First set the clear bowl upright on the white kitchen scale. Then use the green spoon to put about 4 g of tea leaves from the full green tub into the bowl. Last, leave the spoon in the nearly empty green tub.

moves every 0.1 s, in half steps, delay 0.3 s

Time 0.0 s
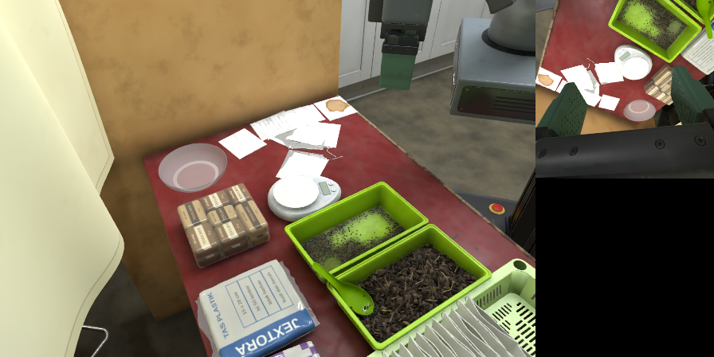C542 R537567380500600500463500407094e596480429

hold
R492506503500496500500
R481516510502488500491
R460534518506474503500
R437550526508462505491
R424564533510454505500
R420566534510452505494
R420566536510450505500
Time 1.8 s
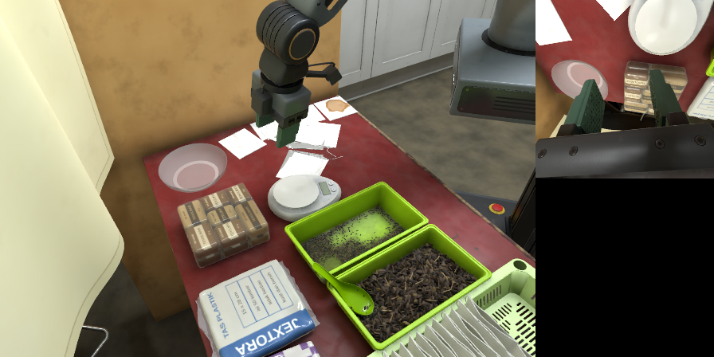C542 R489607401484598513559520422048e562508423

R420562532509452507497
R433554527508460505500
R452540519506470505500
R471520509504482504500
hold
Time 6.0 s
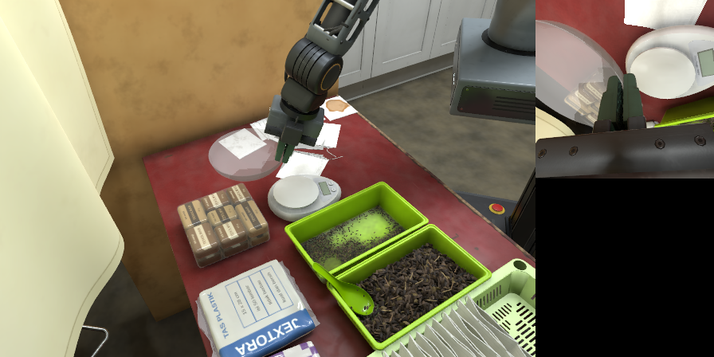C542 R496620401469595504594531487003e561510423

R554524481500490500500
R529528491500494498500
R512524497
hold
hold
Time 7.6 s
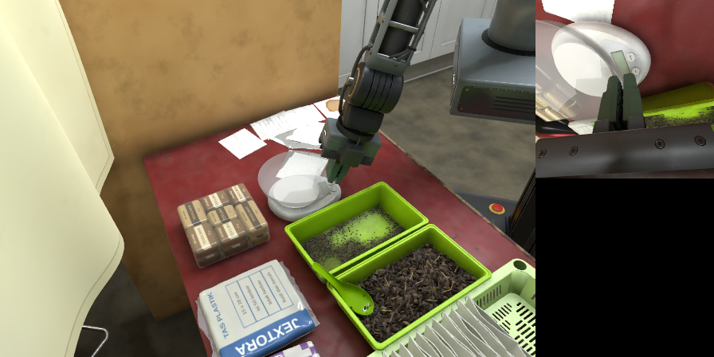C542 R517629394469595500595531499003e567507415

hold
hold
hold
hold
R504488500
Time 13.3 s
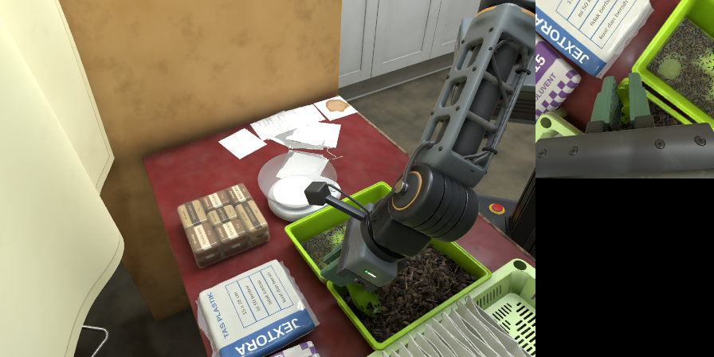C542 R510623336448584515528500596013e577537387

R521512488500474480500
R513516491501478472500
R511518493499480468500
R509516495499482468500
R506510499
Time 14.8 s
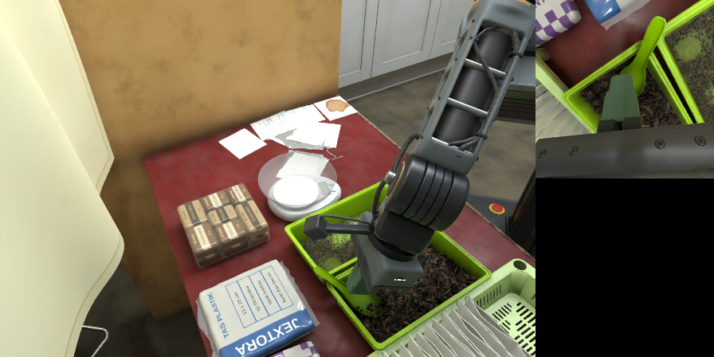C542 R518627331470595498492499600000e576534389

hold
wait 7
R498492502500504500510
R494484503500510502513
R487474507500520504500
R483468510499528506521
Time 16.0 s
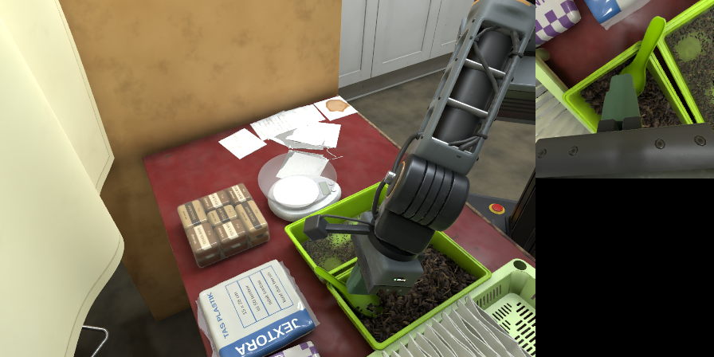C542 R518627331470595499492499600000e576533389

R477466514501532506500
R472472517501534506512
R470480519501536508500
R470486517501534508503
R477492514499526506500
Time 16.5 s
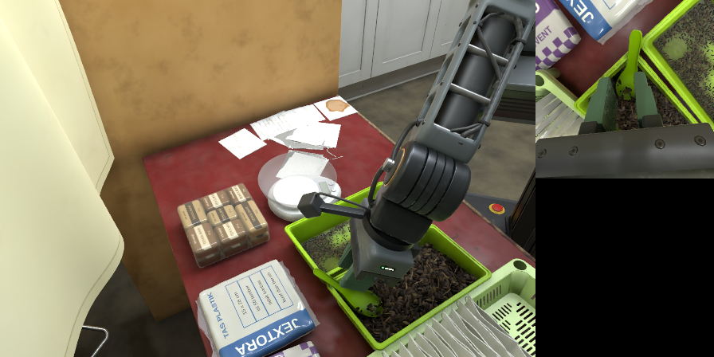C542 R514621333466594505511499599022e576532389

R483496508500516502500
R493500505500508500500
R498500502
hold
hold
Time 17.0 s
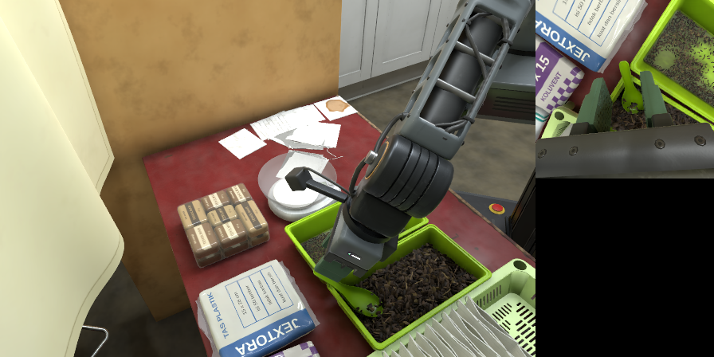C542 R507617337464592514537500593034e574536390

hold
hold
hold
hold
R498506500
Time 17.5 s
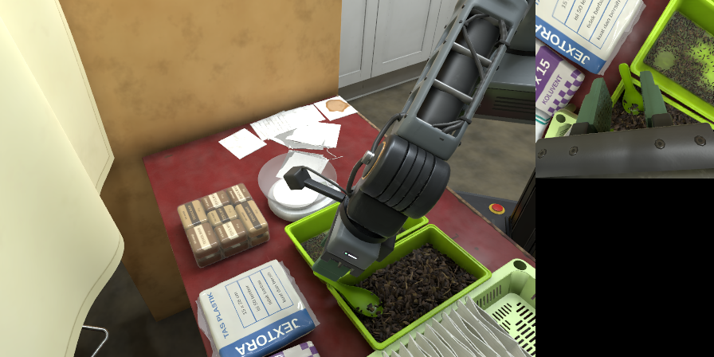C542 R507617337464592514537500593034e574536390

R498512502498500496497
R496524504497500492500
R491532505495498487500
R491538505495498487500
R492536503495498487500
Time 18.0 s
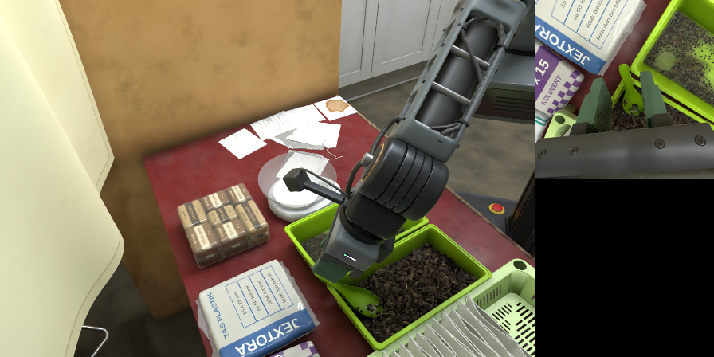C542 R507619337466593514537500593034e573538390

R494528503495498489500
R496518502497498494500
hold
hold
hold
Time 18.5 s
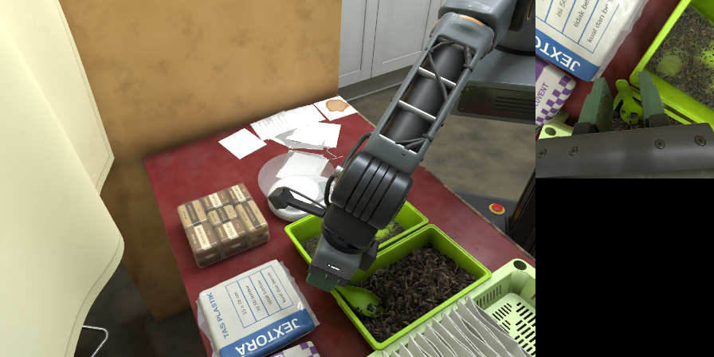C542 R505628338476597509536500593031e570547392

R500500500500500500469
hold
hold
hold
hold
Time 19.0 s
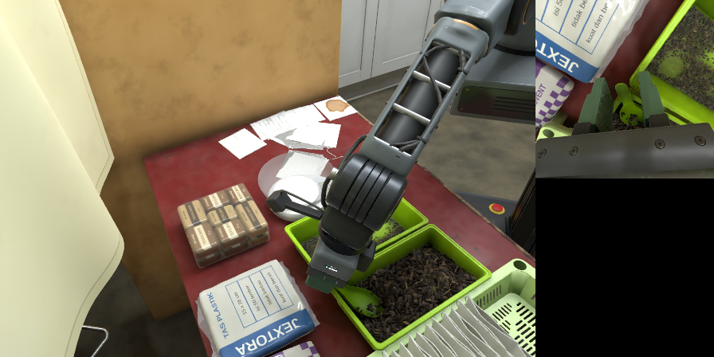C542 R505628338476597509536500593031e570547392

hold
hold
hold
hold
hold
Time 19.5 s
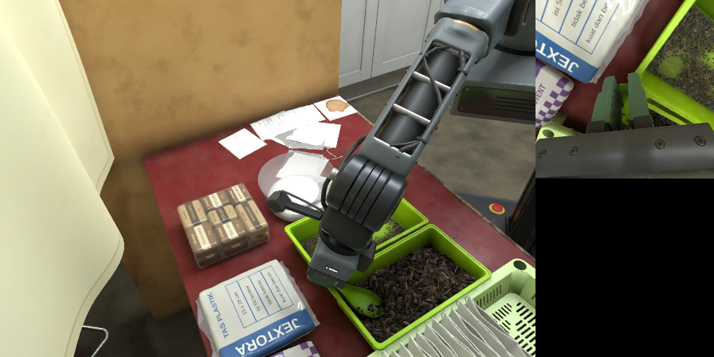C542 R505628338476597509536500593012e570547392

hold
hold
hold
hold
hold
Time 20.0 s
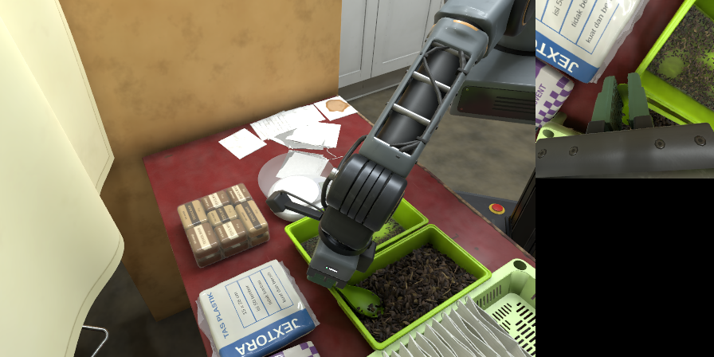C542 R505628338476597509536500593012e570547392

hold
hold
hold
hold
hold
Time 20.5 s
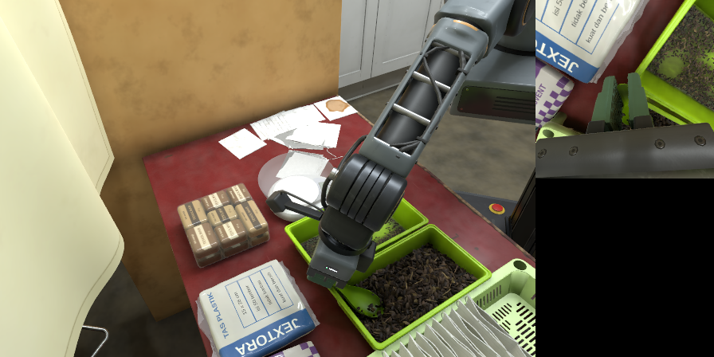C542 R505628338476597509536500593012e570547392

hold
hold
hold
hold
hold
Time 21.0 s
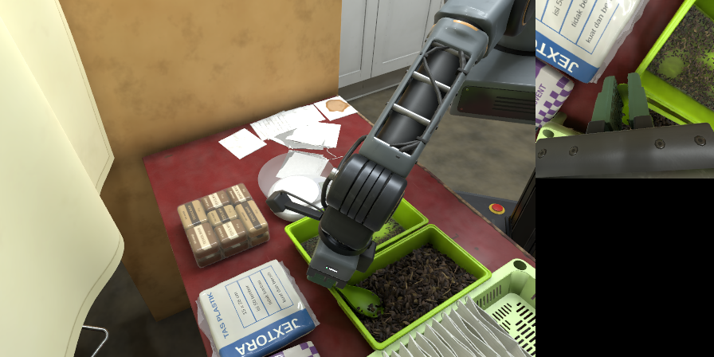C542 R505628338476597509536500593012e570547392

hold
hold
hold
hold
hold
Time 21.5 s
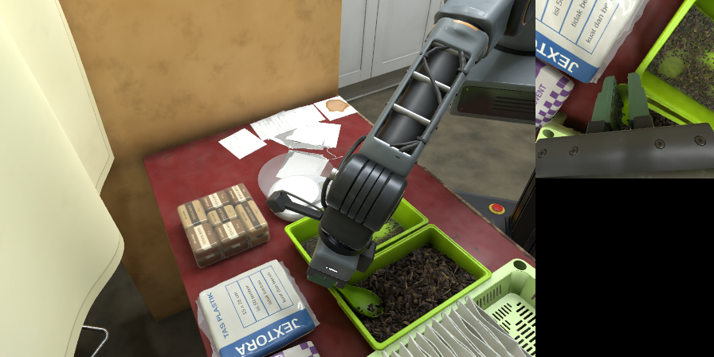C542 R505628338476597509536500593012e570547392

hold
hold
hold
hold
hold
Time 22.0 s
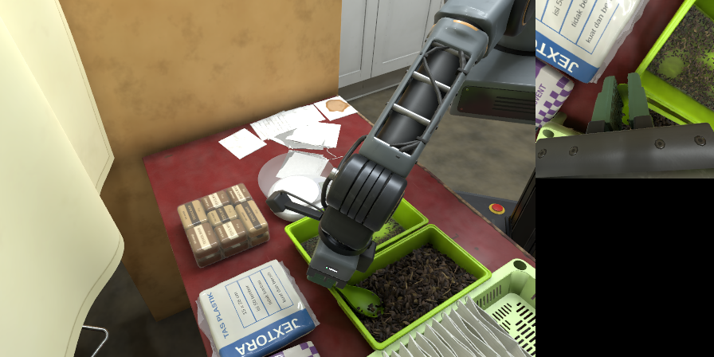C542 R505628338476597509536500593012e570547392

hold
hold
hold
hold
hold
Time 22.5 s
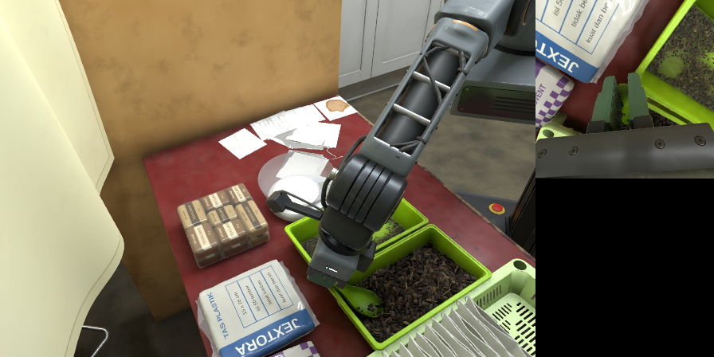C542 R505628338476597509536500593012e570547392

hold
hold
hold
hold
hold
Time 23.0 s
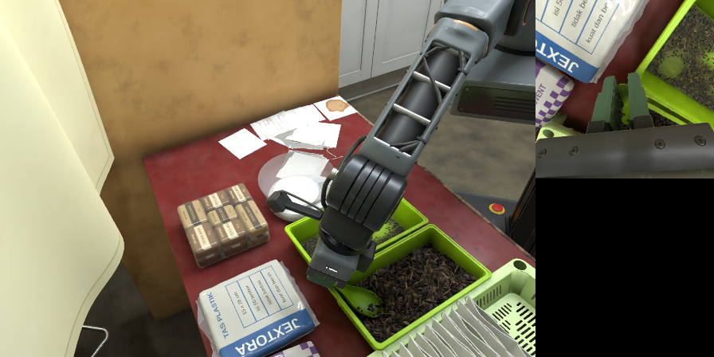C542 R505628338476597509536500593012e570547392

hold
R502496500502498504500
R506494497503496508500
R513488493504494517500
R517484490508492525500
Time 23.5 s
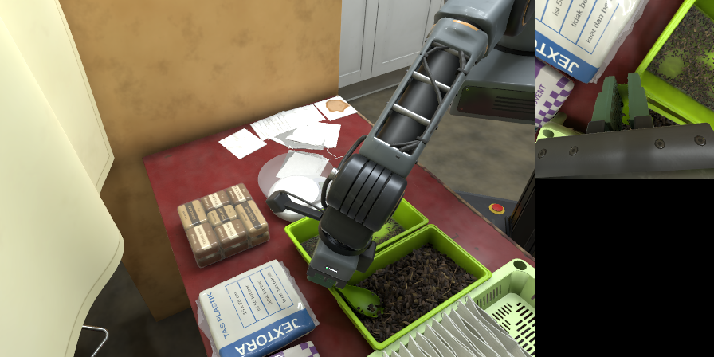C542 R505628338476597509536500593012e570547392

R519480488509490527500
R521482488507488527500
R525486488506484523500
R529490487504478517500
R530496485503474506500
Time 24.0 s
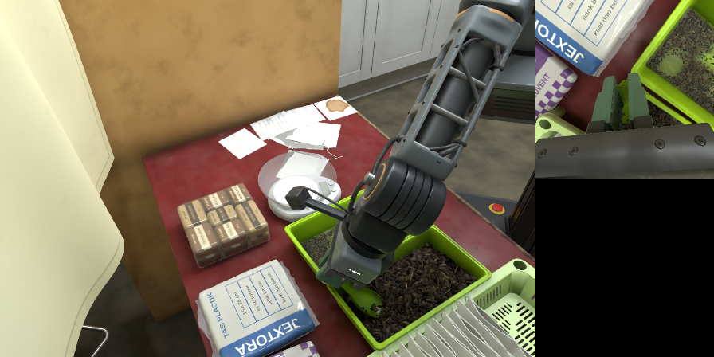C542 R509625336458590512529500596012e576537388

R528502485502472496500
R523510488502474484500
R517514492500476476500
R511518493499480468500
R509520493499482466500
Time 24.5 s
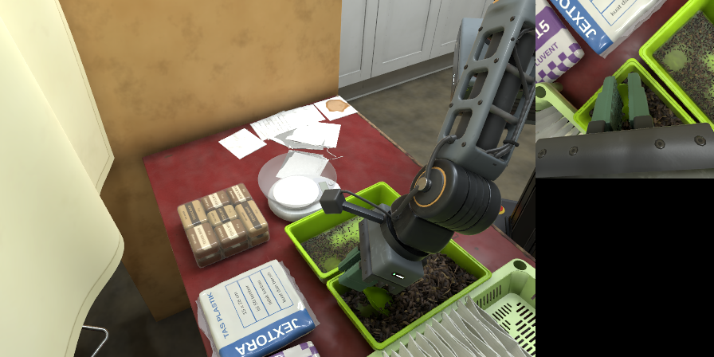C542 R516623332449586505507499600012e580531387

R509516495501482466500
R508510497501482466500
R506492499501488466500
R502472502503494468500
R497450508502496480500
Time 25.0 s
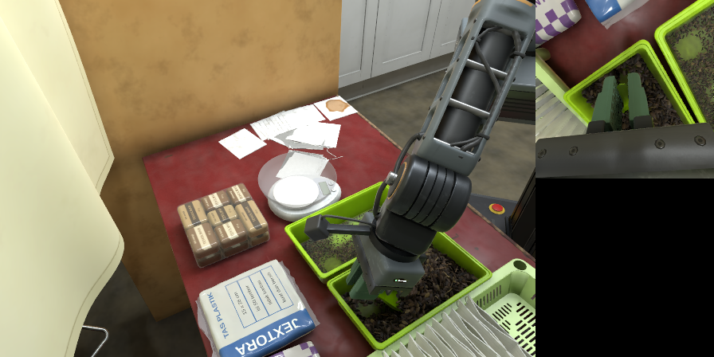C542 R519628331473596499491499600012e576535389

R492436515501500492500
R485440529502506500500
R477454546502512502500
R467476565502520502500
R462488577504526502500
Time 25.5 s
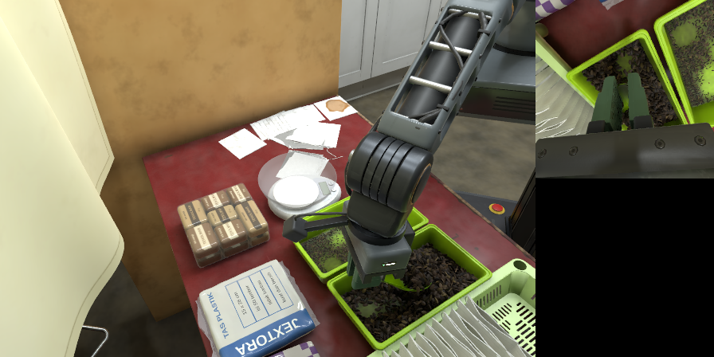C542 R518617332494600499486500599012e572532392

R460496582504528502500
R460496582504526502500
R459496584504526502500
R459498584504528502500
R459498584504528504500
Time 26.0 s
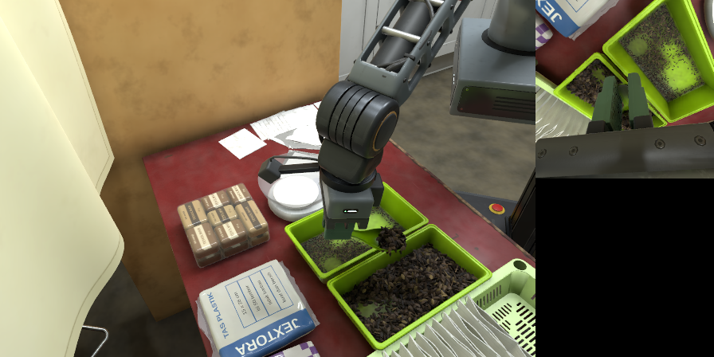C542 R509612351492600502506498600012e568522401

R459498584504528502500
R459496584504528502500
R459496584504528502500
R460496582504528502500
R460496582504526502500
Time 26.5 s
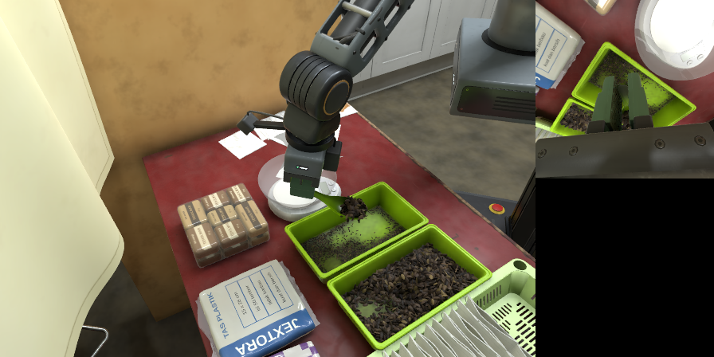C542 R499612373491599508531496595012e563518411

R459496584504526502500
R459496584504528502500
R460496582504528504500
R464498577504526502500
R472498561502520502500
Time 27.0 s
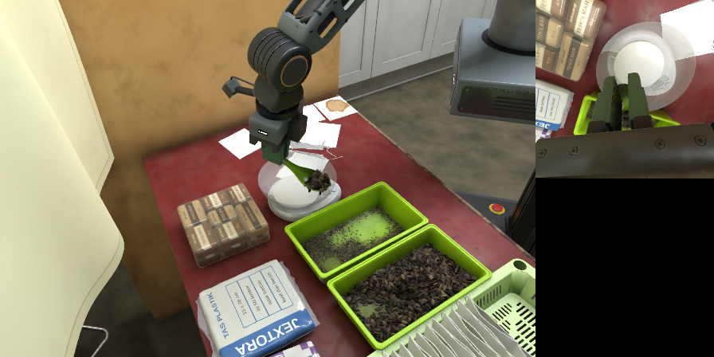C542 R489611393491599512551494586012e559517419

R480500540502514502500
R490500519
hold
R500498502
hold
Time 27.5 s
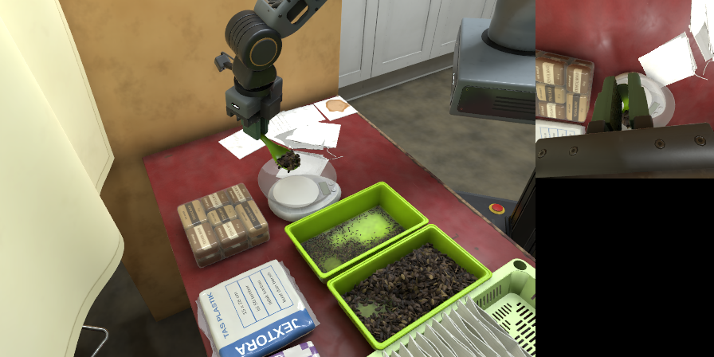C542 R481610410492598516568494573012e554519426

hold
hold
R504498496506502505500
R507494493515504512500
R513490487528506521500
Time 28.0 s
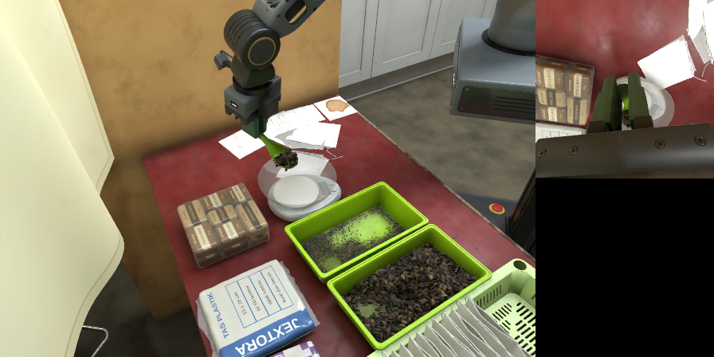C542 R480610411492598517568493573012e554519427

R518488484539506528500
R522486480545508531500
R520484478545508533500
R520484480543508534500
R522484480541508534500
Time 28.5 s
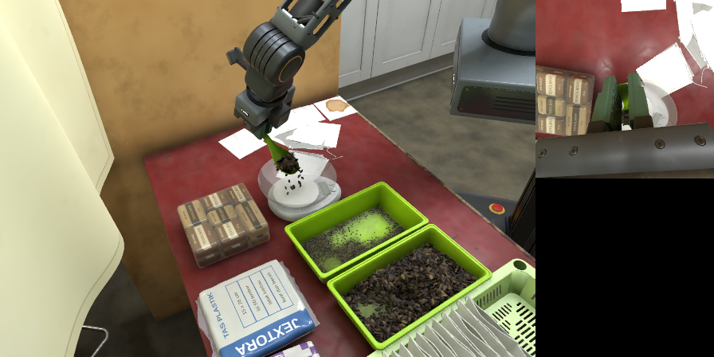C542 R484608408475587543574488567012e559517418

R522486480539506532500
R522488478537504532500
R522488478535504534500
R524488480531504533500
R524490480529502531500
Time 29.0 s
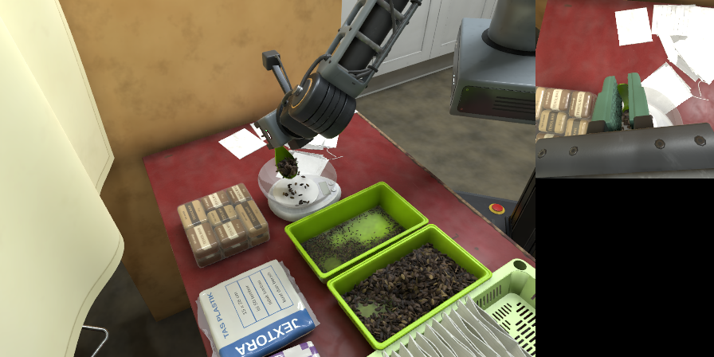C542 R489604402457555571581489558012e564522406

R524492480529500531500
R524492480529500531500
R522492480529502531500
R522492480529502531500
R522494480529500531500
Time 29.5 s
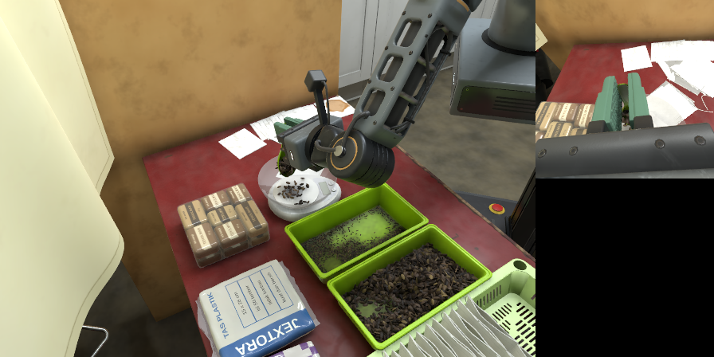C542 R495601397446520582584498555012e567532398

R522494480527500531500
R522494482525500529500
R518494486522500522500
R513496491515500516500
R506498497507500509500
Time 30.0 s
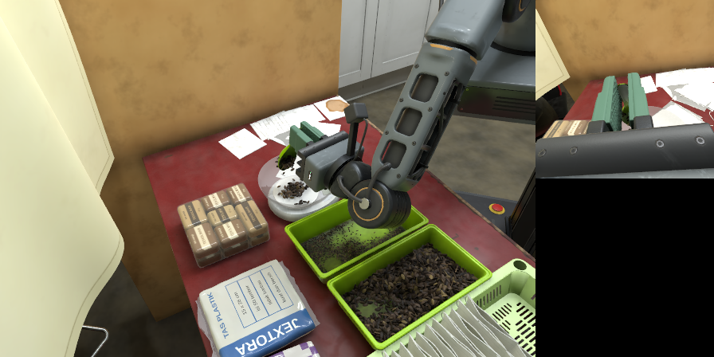C542 R501599392446484583583508555012e568546393

hold
hold
hold
hold
R500498504492504495500
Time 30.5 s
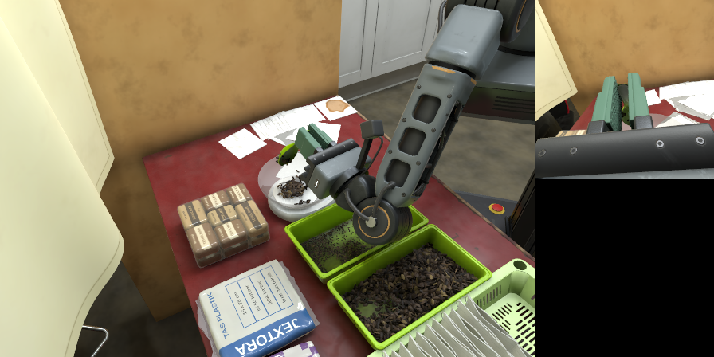C542 R503598390448474581582510556012e569550392

R497496508483508488500
R497490512468514481500
R496488516456520474500
R498488516451524471500
R501490512451524471500
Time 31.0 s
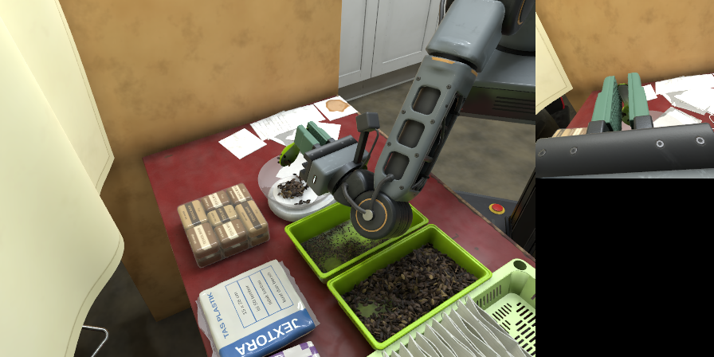C542 R502598392451488586586510550012e569544393

R505492507450526477500
R514496501451530483500
R521504494453534491500
R527512487456536500500
R534518477457542508500
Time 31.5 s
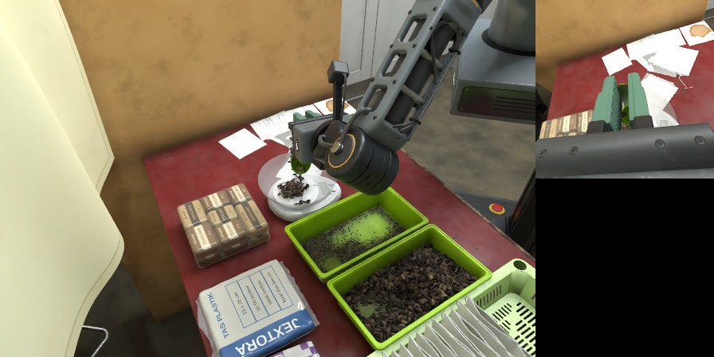C542 R503595394471532590596507528012e568532397

R539522472459546512500
R541526470460548514500
R543528468462548514500
R544528466462548514500
R542526464462548516500
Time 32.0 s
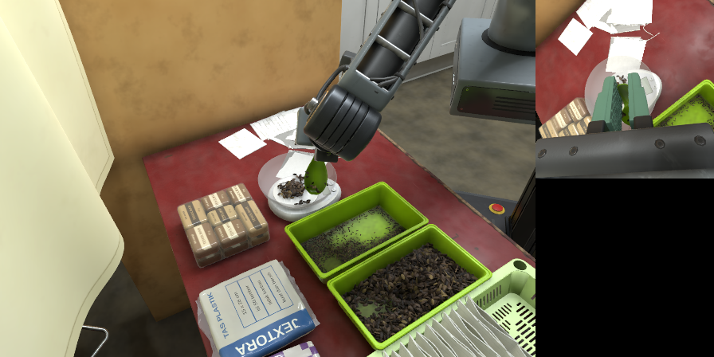C542 R513600388502569573597516483012e567524401

R542526464462548516500
R542526464462548516500
R540526464462548516500
R538526466462548516500
R533528471464540517500
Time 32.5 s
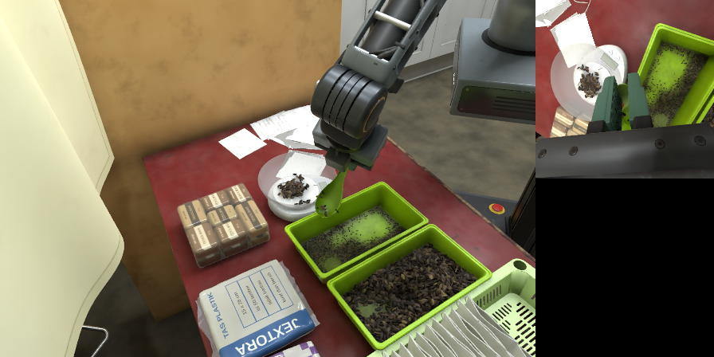C542 R523607380515588545580516442012e569517403

R526534477468534517500
R522542482474524516500
R515546487480516516500
R509538495487508513500
R504526498493502509500
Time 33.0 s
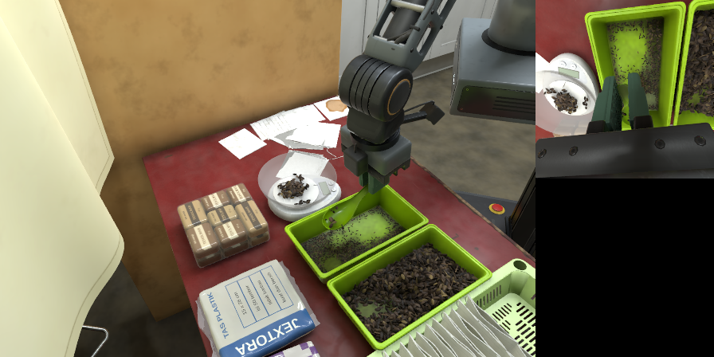C542 R531615372511599510551503414012e573508407

R502514500
hold
hold
hold
hold
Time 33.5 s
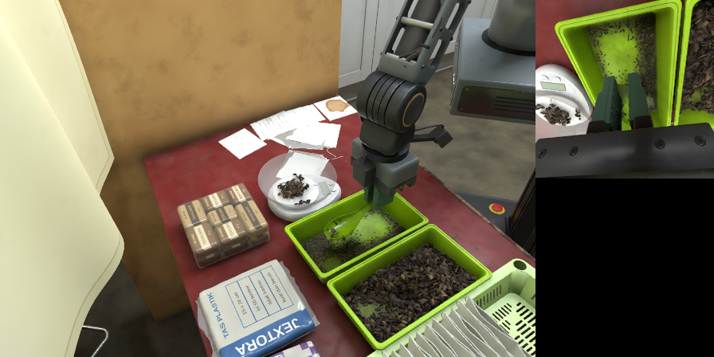C542 R533623370503600502546500411012e573508406

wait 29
R500508502498500502500
R500520502495500506500
R502534502495500512500
R504544500492500515500
R502546500492500515500
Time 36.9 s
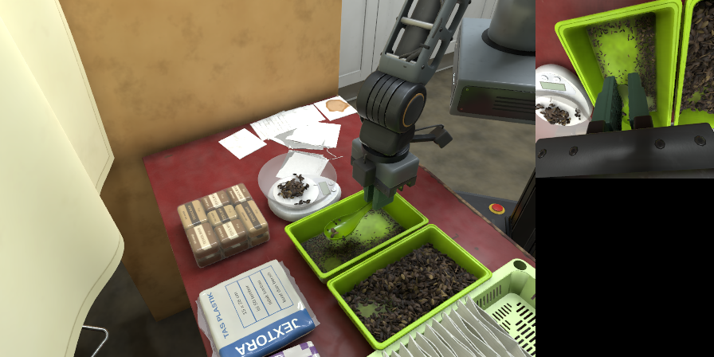C542 R533624371502600501546500411012e573509406

R500544502492500515500
R500534502492500515500
R502526500492500515500
R500516498493500511500
R502512498495500508525
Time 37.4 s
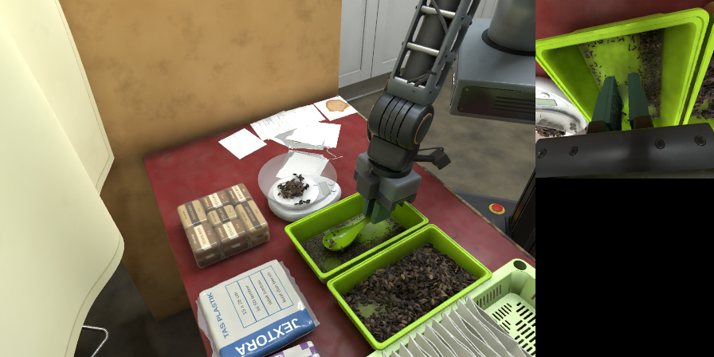C542 R533634371490599495546500411012e572512404

hold
hold
R500500502
hold
hold
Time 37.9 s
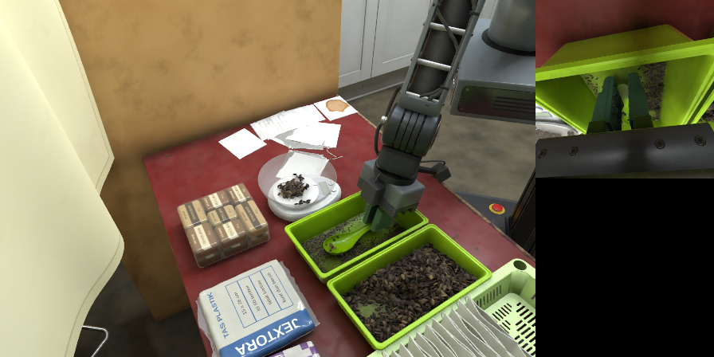C542 R534638370481598491546500411012e572514402

hold
hold
hold
hold
R500490500
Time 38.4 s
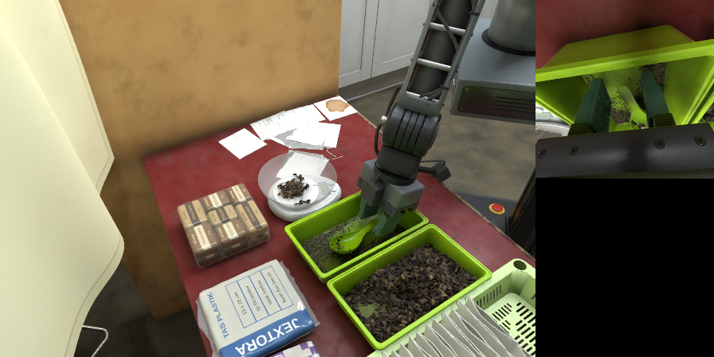C542 R534638371482598491546500411037e572514402

R500480500
R500462500
R500448500
R504436504
R511432509500500500506
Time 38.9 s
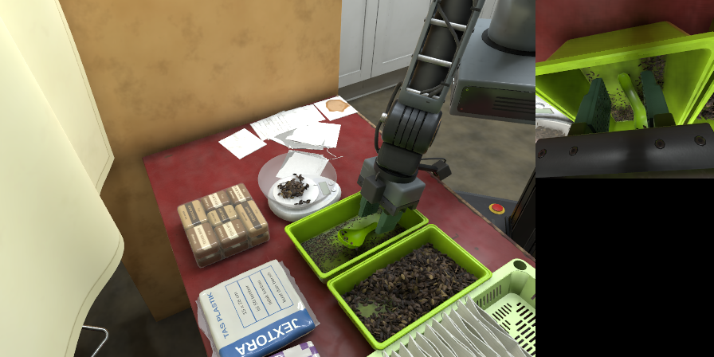C542 R534636371482598491546500411037e573511404

R517428512
R523426514500500500512
R526426519
R528430521500500500510
R522446516
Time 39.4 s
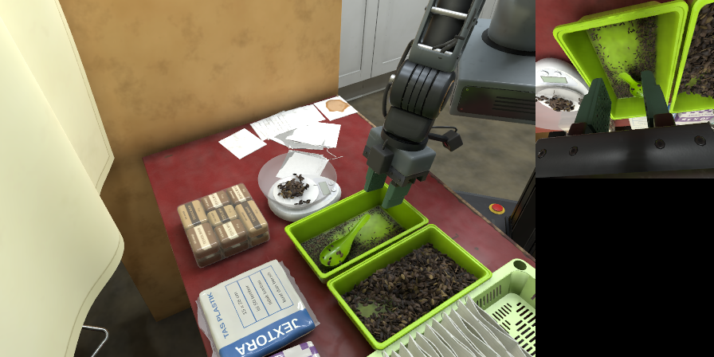C542 R536618373481598490546500411037e581497411

R513466511
R506486505
hold
R500500500
hold
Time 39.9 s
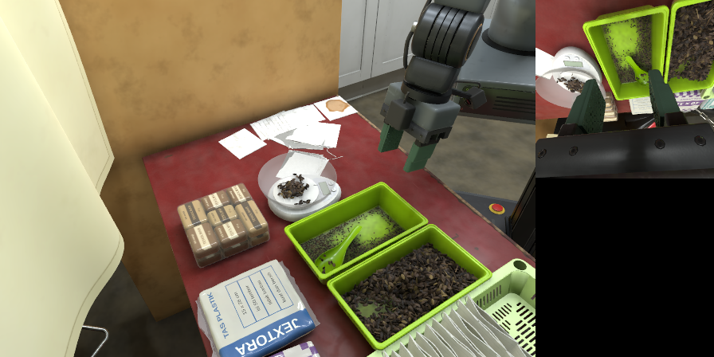C542 R542604377481598490546500411050e589488418

hold
hold
hold
hold
hold
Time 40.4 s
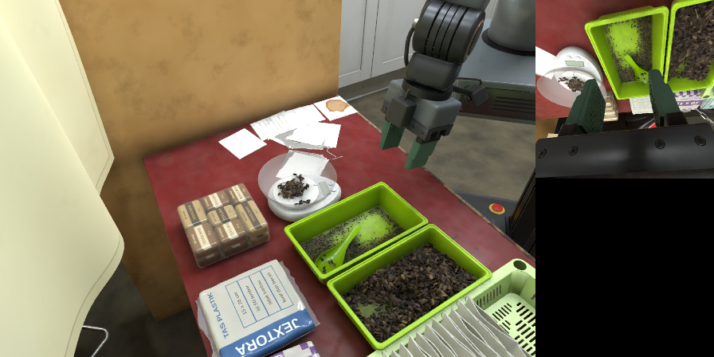C542 R542604377481598490546500411050e589488417

hold
hold
hold
hold
hold
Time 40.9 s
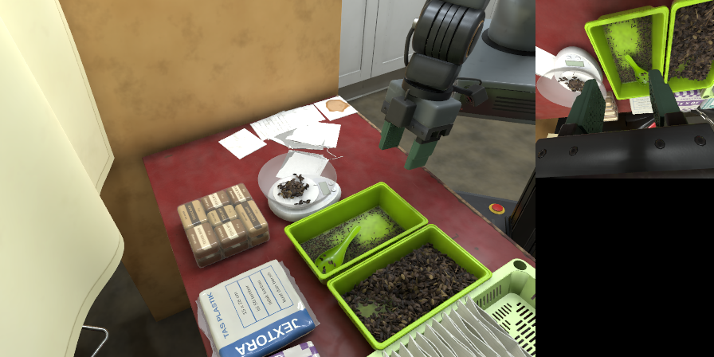C542 R542604377481598490546500411050e589488417

hold
hold
hold
hold
hold
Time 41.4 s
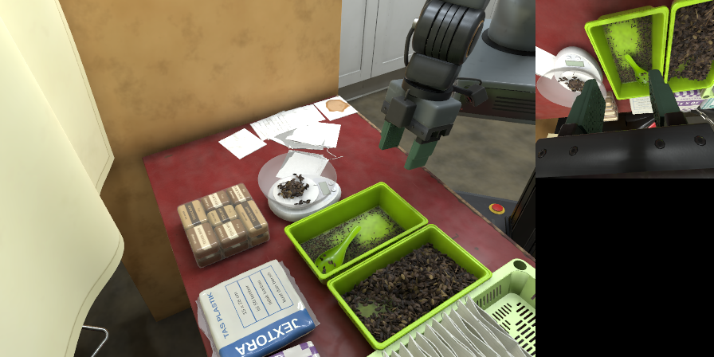C542 R542604377481598490546500411050e589488417

hold
hold
hold
hold
hold
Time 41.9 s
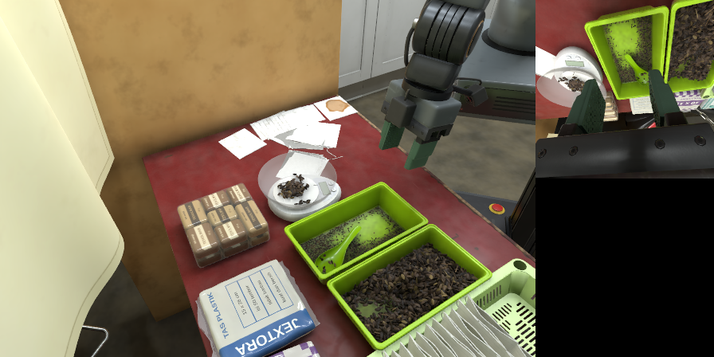C542 R542604377481598490546500411050e589488417

hold
hold
hold
hold
hold
